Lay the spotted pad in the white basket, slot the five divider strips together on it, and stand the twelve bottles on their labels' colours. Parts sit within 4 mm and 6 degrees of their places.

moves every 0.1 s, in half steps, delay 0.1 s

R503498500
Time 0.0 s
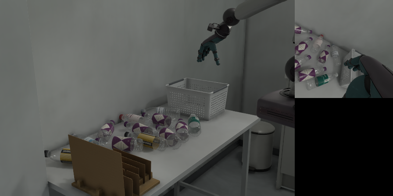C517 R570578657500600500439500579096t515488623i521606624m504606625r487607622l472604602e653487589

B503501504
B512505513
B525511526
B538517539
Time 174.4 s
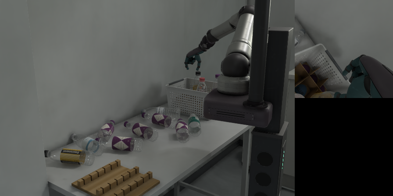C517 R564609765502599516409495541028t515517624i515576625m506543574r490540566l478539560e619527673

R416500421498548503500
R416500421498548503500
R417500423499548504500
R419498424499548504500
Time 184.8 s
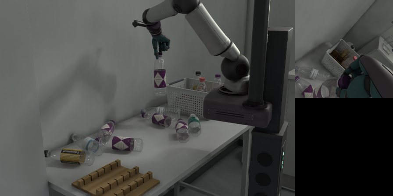C517 R514576701500600501547499588010t515528625i516563626m506544569r490541561l479540555e537506595

R562430607502472501500
R565438609502472501500
R567450613503472500500
R569466617503472500500
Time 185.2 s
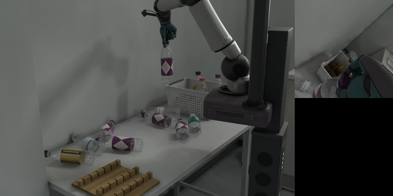C517 R524564719500600501532499595010t515528625i516563626m506544569r490541561l479540555e544500607

R570480620502472501500
R572490621502472501500
R572498621502472501500
R572500621502472501500
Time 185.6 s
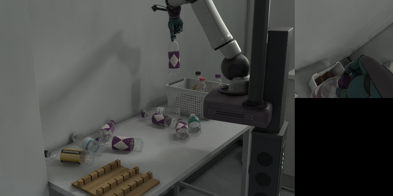C517 R535560739500600501516499599010t515528625i516563626m506544569r490541561l479540555e549499624

R572502621502472501500
R572502621502472501500t501505499i500495498m500500499
R572502621502474501500
R570504620502474501500e549558622
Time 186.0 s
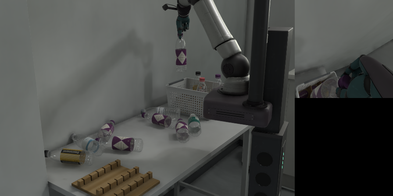C517 R547560759500600502500498600010t515528625i515563626m506544569r490541561l479540555e555503642

R568504619502474501500e555568624
R560504603502476501500e557570611
R549502583502480501500e555564592
R532500549e537546558
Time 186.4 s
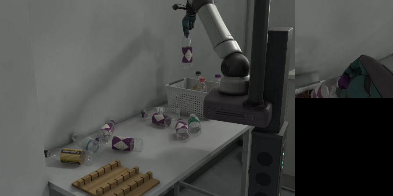C517 R558560779500600502485498599010t515528625i515563625m506544568r490541561l479540555e564513663

R516498523502494501500
hold
hold
hold
